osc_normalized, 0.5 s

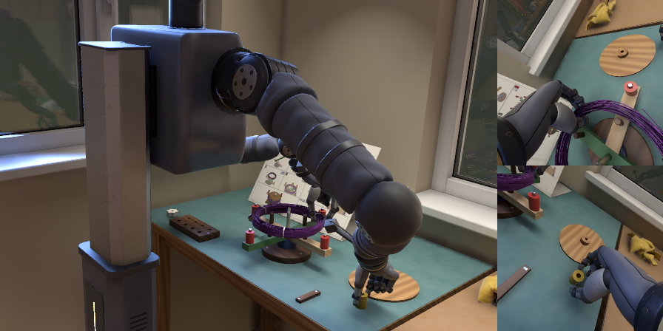R 349 -281 29, -4 21 -98, 99 15 -1, 23, tips 15 20 124, 15 73 125, 7 43 74, -10 40 66, -22 39 59. L 479 -21 104, -5 5 -100, -80 60 7, 15, tips 15 -30 125, 23 -59 125, 6 -60 125, -10 -43 56, -22 -41 51. Base. Camera -588 -953 658, 63 73 -28, 76 -64 4

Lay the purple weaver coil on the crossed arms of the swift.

[0.000, 0.001, -0.002, 0.000, 0.000, 0.000, 0.51, 0.000, 0.000, 0.000, 0.000, 0.000, 0.000, 0.000, 0.000, 0.000, 0.000, 0.000, 0.000, 0.000, 0.000, 0.000, -0.002, -0.001, -0.110, 0.000, 0.000, 0.000, 0.99, 0.000, 0.000, 0.000, 0.000, 0.000, 0.000, 0.000, 0.000, 0.000, 0.000, 0.000, 0.000, 0.000, 0.000, 0.000, 0.000, 0.000, 0.000]
